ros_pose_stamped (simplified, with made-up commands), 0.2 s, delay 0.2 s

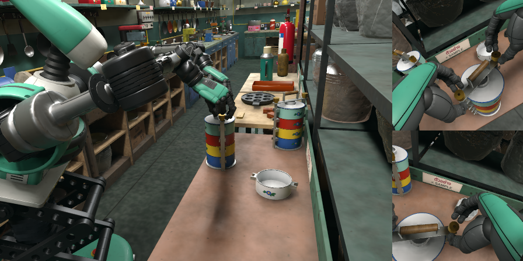R 605 24 213, 18 25 -95, 82 -57 0, 26, tips 15 26 124, 24 67 125, 6 67 125, -10 41 62, -21 40 56. L 614 155 210, -16 -26 -95, -87 50 1, 26, tips 14 -27 124, 24 -67 125, 7 -68 125, -10 -41 61, -21 -39 56. Base. Camera 433 -803 507, 10 92 -38, 99 -13 -6
right_pose: {position: {x: 0.6045, y: 0.0242, z: 0.2127}, orientation: {x: -0.875, y: -0.458, z: -0.140, w: 0.072}}
right_gripper: {position: 0.0263}
right_thumb: {thumb_x: 0.0146, thumb_y: 0.0257, thumb_z: 0.1243}
right_index: {index_x: 0.0239, index_y: 0.0668, index_z: 0.1250}
right_middle: {middle_x: 0.0062, middle_y: 0.0672, middle_z: 0.1251}
right_ring: {ring_x: -0.0100, ring_y: 0.0408, ring_z: 0.0620}
right_little: {little_x: -0.0213, little_y: 0.0396, little_z: 0.0558}
left_pose: {position: {x: 0.6144, y: 0.1551, z: 0.2100}, orientation: {x: 0.495, y: -0.855, z: 0.074, w: 0.135}}
left_gripper: {position: 0.0256}
left_thumb: {thumb_x: 0.0144, thumb_y: -0.0272, thumb_z: 0.1239}
left_index: {index_x: 0.0240, index_y: -0.0674, index_z: 0.1252}
left_middle: {middle_x: 0.0065, middle_y: -0.0682, middle_z: 0.1253}
left_ring: {ring_x: -0.0104, ring_y: -0.0411, ring_z: 0.0615}
left_little: {little_x: -0.0215, little_y: -0.0392, little_z: 0.0556}
base: {forward: 0.0000, left: 0.0000, turn_left: 0.000}

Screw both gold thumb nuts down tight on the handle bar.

right_pose: {position: {x: 0.6065, y: 0.0243, z: 0.2115}, orientation: {x: -0.672, y: -0.723, z: -0.110, w: 0.115}}
right_gripper: {position: 0.0268}
right_thumb: {thumb_x: 0.0148, thumb_y: 0.0258, thumb_z: 0.1243}
right_index: {index_x: 0.0236, index_y: 0.0666, index_z: 0.1250}
right_middle: {middle_x: 0.0061, middle_y: 0.0675, middle_z: 0.1250}
right_ring: {ring_x: -0.0097, ring_y: 0.0405, ring_z: 0.0644}
right_little: {little_x: -0.0213, little_y: 0.0396, little_z: 0.0578}
left_pose: {position: {x: 0.6136, y: 0.1532, z: 0.2102}, orientation: {x: 0.761, y: -0.630, z: 0.117, w: 0.101}}
left_gripper: {position: 0.0261}
left_thumb: {thumb_x: 0.0154, thumb_y: -0.0261, thumb_z: 0.1248}
left_index: {index_x: 0.0240, index_y: -0.0675, index_z: 0.1252}
left_middle: {middle_x: 0.0065, middle_y: -0.0672, middle_z: 0.1253}
left_ring: {ring_x: -0.0103, ring_y: -0.0407, ring_z: 0.0639}
left_little: {little_x: -0.0215, little_y: -0.0392, little_z: 0.0586}
base: {forward: -0.0001, left: 0.0001, turn_left: 0.000}
